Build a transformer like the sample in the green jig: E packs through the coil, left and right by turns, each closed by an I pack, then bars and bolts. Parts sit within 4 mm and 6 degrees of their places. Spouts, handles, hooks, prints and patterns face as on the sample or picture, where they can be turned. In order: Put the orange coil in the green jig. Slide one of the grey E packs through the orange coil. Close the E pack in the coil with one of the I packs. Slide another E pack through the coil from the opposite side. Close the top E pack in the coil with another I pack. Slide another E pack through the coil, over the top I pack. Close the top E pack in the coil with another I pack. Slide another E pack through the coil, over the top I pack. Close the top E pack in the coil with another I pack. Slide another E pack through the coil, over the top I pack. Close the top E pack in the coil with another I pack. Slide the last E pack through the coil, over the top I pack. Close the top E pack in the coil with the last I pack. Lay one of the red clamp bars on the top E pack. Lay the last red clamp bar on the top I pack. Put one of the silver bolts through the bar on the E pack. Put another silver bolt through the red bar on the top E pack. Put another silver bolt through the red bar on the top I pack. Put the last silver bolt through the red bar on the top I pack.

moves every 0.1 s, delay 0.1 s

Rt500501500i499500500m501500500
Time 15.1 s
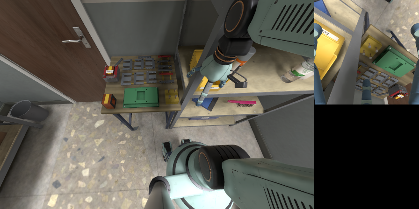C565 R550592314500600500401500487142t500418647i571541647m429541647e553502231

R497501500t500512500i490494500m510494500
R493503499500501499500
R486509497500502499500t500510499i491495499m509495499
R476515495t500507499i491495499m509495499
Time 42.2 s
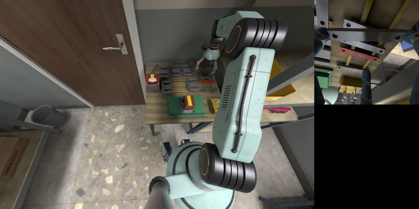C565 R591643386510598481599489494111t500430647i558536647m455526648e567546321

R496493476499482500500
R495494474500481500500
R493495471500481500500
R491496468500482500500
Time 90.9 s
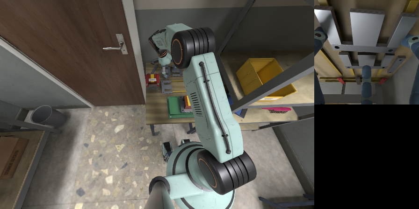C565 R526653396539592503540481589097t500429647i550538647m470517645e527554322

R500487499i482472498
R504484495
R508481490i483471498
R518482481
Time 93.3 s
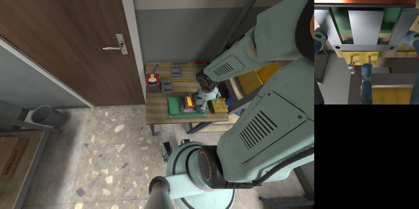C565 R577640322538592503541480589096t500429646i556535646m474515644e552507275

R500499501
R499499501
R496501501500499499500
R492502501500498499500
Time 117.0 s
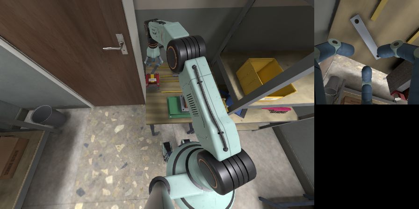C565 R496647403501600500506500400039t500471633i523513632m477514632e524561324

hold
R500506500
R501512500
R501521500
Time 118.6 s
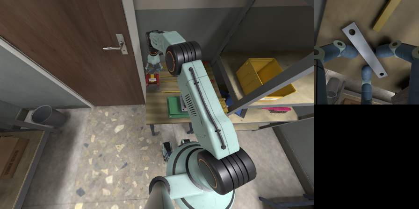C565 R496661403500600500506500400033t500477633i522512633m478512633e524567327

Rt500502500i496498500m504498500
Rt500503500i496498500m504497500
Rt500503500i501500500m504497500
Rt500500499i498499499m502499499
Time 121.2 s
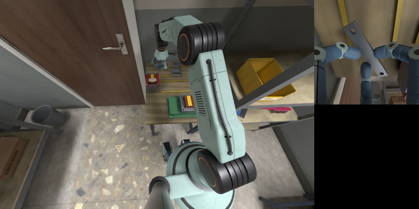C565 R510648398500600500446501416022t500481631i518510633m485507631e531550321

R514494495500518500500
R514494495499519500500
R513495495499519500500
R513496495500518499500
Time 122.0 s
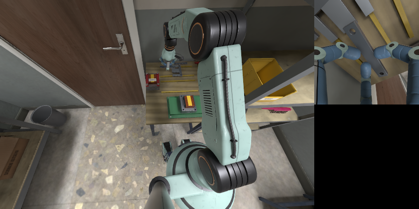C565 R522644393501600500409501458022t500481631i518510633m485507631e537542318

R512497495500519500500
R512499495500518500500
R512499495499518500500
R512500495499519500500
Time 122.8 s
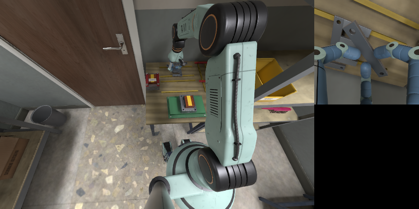C565 R532644389500600500401500514022t500481631i518510633m485507631e543537315

R514504495500519500500
R516506494500519500500
R517507494500518500500
R518509494500519500500
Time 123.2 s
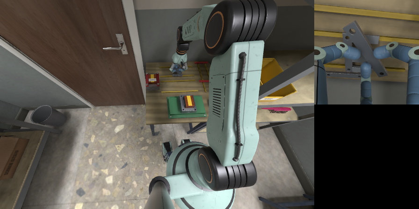C565 R539646387500600500409500541022t500481631i518510633m485507631e545536314

R519509494500518500500
R521510493500518499500
R523511492499519499500
R524512492500518500500
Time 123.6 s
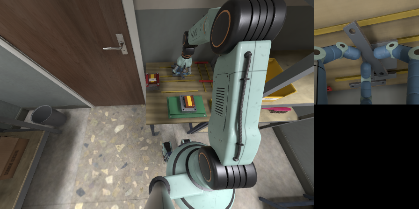C565 R547651384501600500424500564022t500481631i518510633m485507631e549535314

R525512492500517500500
R521510493500514500500
R516508494500511500500
R511506496500507500500
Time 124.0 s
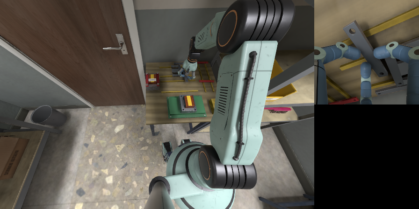C565 R557656381500600500441500581022t500481631i518510633m485507631e553536315

R507505497500504500500
R503506499500502500500
R501507500
hold
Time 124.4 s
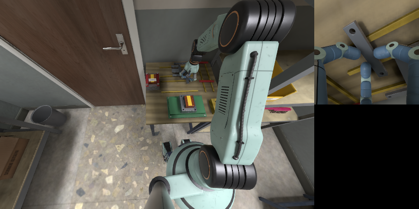C565 R560658380500600500446500584022t500481631i518510633m485507631e555537315

R500503500
hold
hold
Ri496498498m502501500
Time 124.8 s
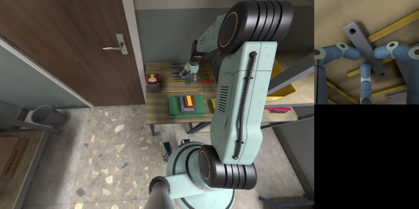C565 R560659380500600500446500584022t500481631i518511633m485507630e555537316

Ri498499499m501500500
Rt500499500i501500500m499501500
Rt500496500i503501500m497502500
Rt500494501i504502500m495503500
Rt500491501i507504499m490507501
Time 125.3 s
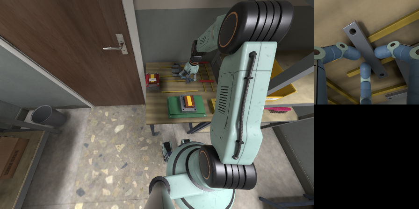C565 R560659380500600500446500584024t500480631i520511633m484507630e555537316

Rt500490503i505503500m492506502
Rt500491503i502502500
Rt500492503i499500500m499502501
Rt500498501i496498498m503499499
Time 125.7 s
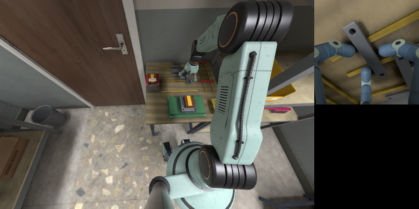C565 R560659380500600500446500584041t500471632i526514632m476513632e555537316

R500500500t500501501i495497498m504498499
R500494500
R500487500500501500500i498499500m502499500
R501479500501503500500t500492506i508505508m492505508
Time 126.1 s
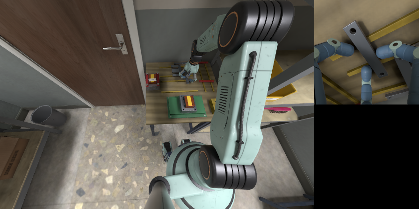C565 R560658380500600500445500584036t500470633i521512631m479512631e555537315

R501476499501506499500t500473513i529517516m471517516
R501478499502510499500t500457512i542524514m458524514
R502484499503515498500t500463506i533519507m467519507
R503490499503518498500i521512500m479513500
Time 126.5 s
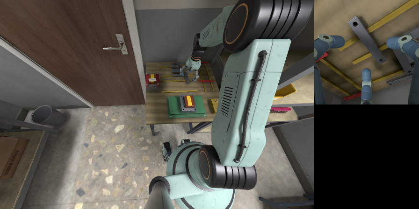C565 R560649380501600502453499588092t500445646i546527646m454526647e555531311

R503494500503518498500t500492499
R503497500502518497500
R503499499502518497500t500498500i502501500
R503501499502519497500m499500500
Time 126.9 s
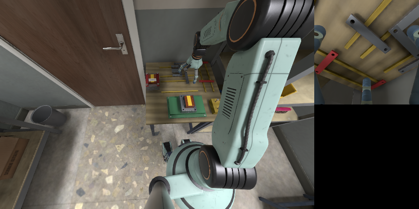C565 R562645380506600505479496598138t500423647i566538647m434539647e554529308

R503502500502519496500
R503503501502518496500t500501500
R504504501502518496500t500501500
R505504501502519496500
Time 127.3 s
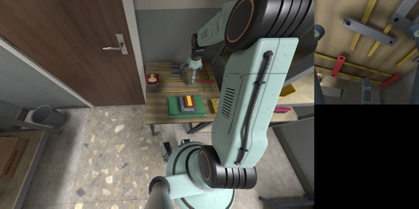C565 R563646380513599506506493600140t500422647i567539647m433539647e553529308

R505504501501519496500
R505503501501517496500
R505501501501516496500
R503500501500512498500
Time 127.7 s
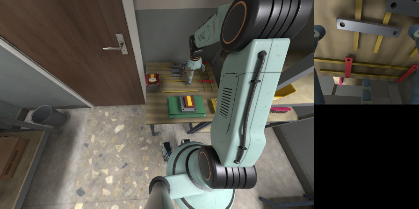C565 R566648380520598503533490594139t500423647i567539647m433539647e552531310

R501500501500507499500
R501500501500504499500
hold
hold
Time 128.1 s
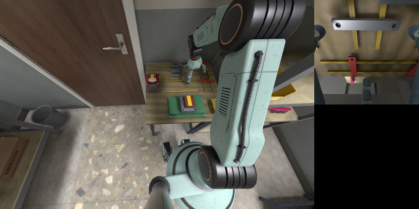C565 R567647380523597501545489589139t500423647i567539647m433539647e552532311

R500504500
R500508499
R500512499
R499513500501500500500
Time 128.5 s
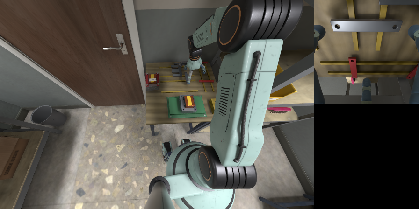C565 R567649380523597501545489589139t500423647i567539647m433539647e552533312

R500512500
R500509500t500506500i495497500m505497500
Rt500512500i490494500m510494500
R500501500t500511500i490494500m509495500
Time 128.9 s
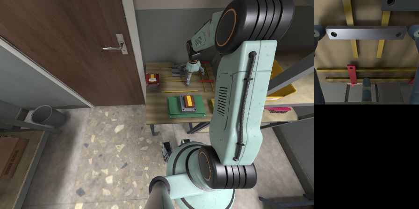C565 R566654380523597501545488589136t500424647i566538647m434538647e552535314

R500500500500500499500t500503500i498499500m509495499
Rt500498501i497496501m500500501
Rt500501502i492493503m503498502
Rt500507502i487491503m507496502
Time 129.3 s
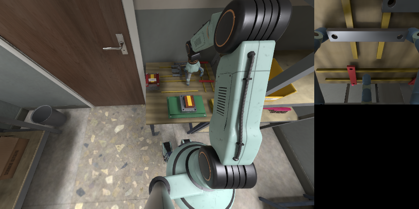C565 R566655380524597501545488589122t500429647i561537646m444532647e551535314

Rt500509502i490492502
R500499500t500513501i490491501m509495500
R500495500i491489500
R500489500500500501500i491488501
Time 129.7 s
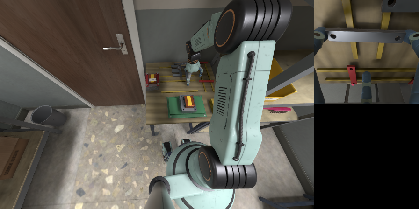C565 R566654380524597501545488589114t500429647i557536648m451528649e551535314

R500484497t500509501i491486501
R501481493
R502477481
R502475469
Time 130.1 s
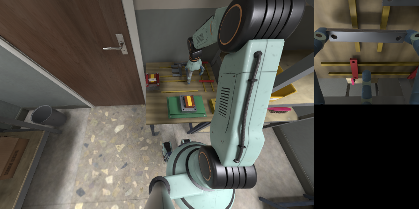C565 R566649379523597501545488589111t500430647i558537647m454526648e552531311

R503477460
R504480455t499510501i491486501
R505481454
R505482453
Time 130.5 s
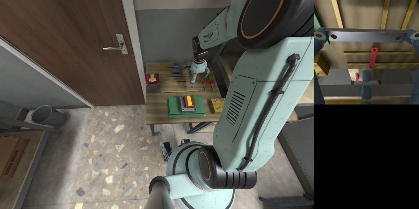C565 R568639363523597502545488589112t500430647i558536647m454526648e552519297

R505485453499500500500
R504490452
R502500452
R500508454t499510501i491485501
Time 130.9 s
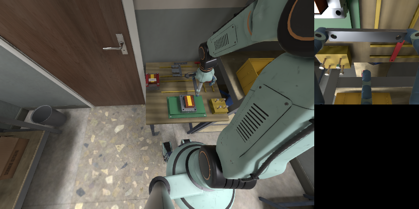C565 R570632342523597502544488589112t500430647i559536647m454526648e552509280

R499512461
R498513470
R498511480
R498507488
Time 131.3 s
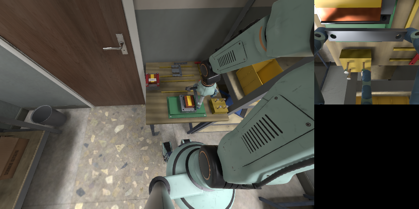C565 R569637325523597502544488589112t500429646i560534647m454526648e552506272

R499503494
hold
hold
hold
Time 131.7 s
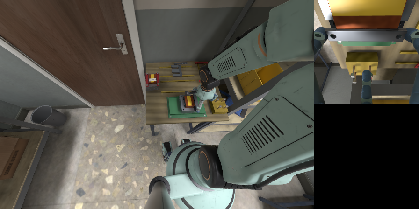C565 R569639322523597501544488589112t500429646i560534647m454526648e552506271

R498502501
R496504501499500501500
R495505501
R496505501499500500500
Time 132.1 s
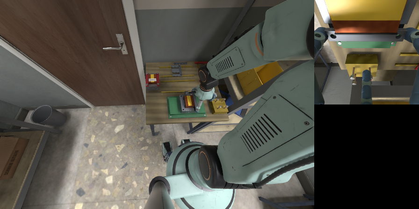C565 R568640322522598500545489589112t500429646i560534647m454526648e552507272

R497504500
R498503500
Rt499511502
Rt499511502
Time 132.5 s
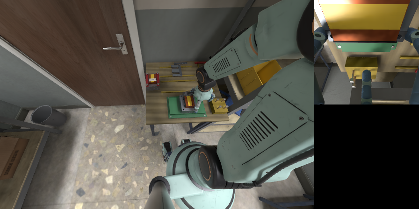C565 R567642322522597500544490589112t500429646i560534647m454526648e552507275

Rt499511502
Rt499511502
Rt499510502i490487502
Rt499507502i492492502m496502500
Rt499500502i500496503m488507501
Rt500495501i506502501m483509500
Rt500493500i509505500m483510499
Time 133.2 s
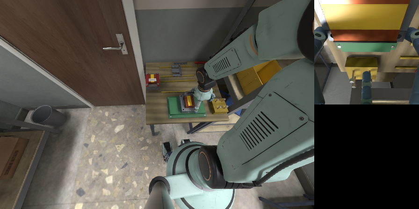C565 R567641322522597500545490589120t500427648i561535648m447531649e552507275

Rt500492499i509506498m486508497
Ri505504499m490506498
hold
Ri501501500
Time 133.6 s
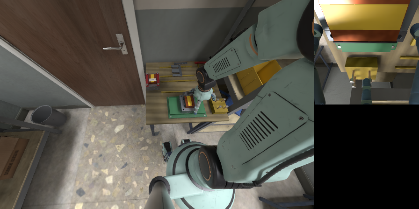C565 R567642322522597500545490589142t500419647i571540647m430540647e552507275

R500499500
R500494500
R500487501t500505500i495498500m505497500
R499477505
R496471511500500499500t500504500i496498500
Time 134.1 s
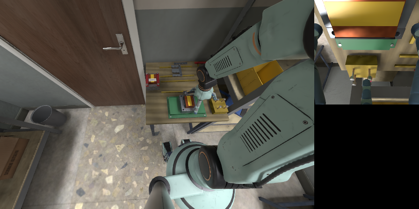C565 R567639322522597500544490589142t500420647i570540647m430540647e552506272

R492472523t500500501
R488478536500500498500t500504501i494496502m505497502
R486488545500500497500t500501500i498499500m501499500
R485498548501500497500t500504501i494496502m506497502
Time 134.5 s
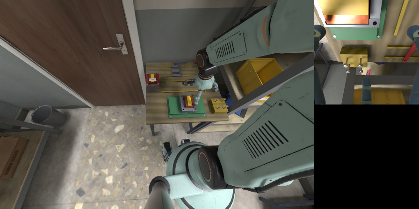C565 R564627332524597500544489589136t500424648i565538647m434538647e551506270

R485508548501500497500t500498499i503501499m497502499
R487515547501500497500t500499499m498501499
R488519547501500497500
R488521546501499498500
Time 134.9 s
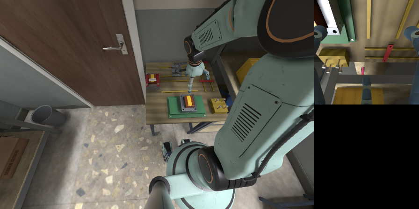C565 R558630353529596500544487589133t500425647i564537648m435537648e548513287

R487521546501499498500
R487519547501500497500
R487518547501500497500
R487517546502499497500
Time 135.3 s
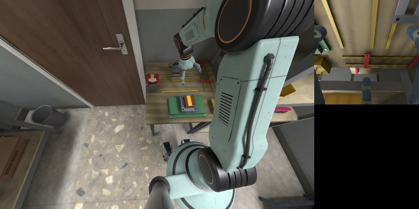C565 R552638373533595500543485589135t500424647i566537647m434538647e543526304

R488515544502499497500
R489513539501500497500
R492510529501500498500
R495506518
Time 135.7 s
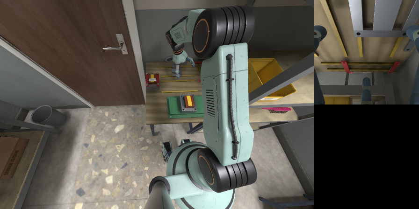C565 R547645392537593501542482589135t500424647i566537647m434538647e539542318

R498502508
hold
hold
hold
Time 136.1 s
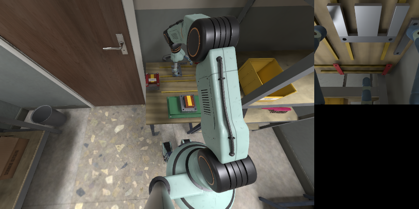C565 R546646397538593502542481589135t500424647i566537647m434538647e538547321

R503503500
R506507501
R507511501500500499500
R507513502
